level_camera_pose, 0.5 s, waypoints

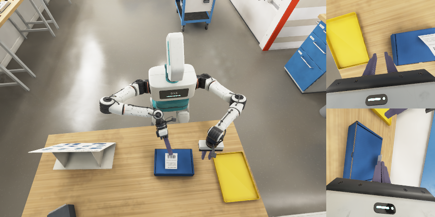R 23 983 306, 29 63 -72, 0 -75 -66, 0. L 244 999 281, 0 99 -17, -100 0 1, 30. Base. Camera 1960, -2 84 54, 100 2 0
R506746327529563428500425434000 L561750320500599483400500501030 B500500500

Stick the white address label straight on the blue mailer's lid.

R506754329529564429500426433000
